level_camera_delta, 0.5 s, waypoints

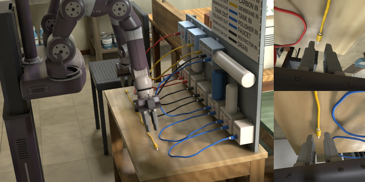R 8 836 1525, 15 92 -37, 92 1 39, 22. L -105 842 2004, -8 91 40, -98 1 -22, 22. Base. Camera 903, -3 40 91, 100 6 0

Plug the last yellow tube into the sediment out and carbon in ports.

R503506479499505500500 L500500500 B500500500
